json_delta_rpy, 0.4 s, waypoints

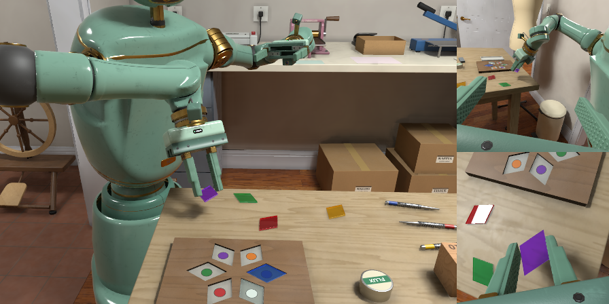R 521 -221 59, 49 -22 -85, -40 -91 0, 32. L 372 245 216, 16 -98 -7, -98 -15 -11, 110. Camera 944 -684 425, -57 71 -42, 78 62 -1

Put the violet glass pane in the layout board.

{"right": {"position": {"x": 69.9, "y": -56.9, "z": 4.2}, "rotation": {"roll": -0.1, "pitch": -0.3, "yaw": 19.1}, "grip": 0.24}, "left": {"position": {"x": 0.2, "y": 0.0, "z": -0.1}}}
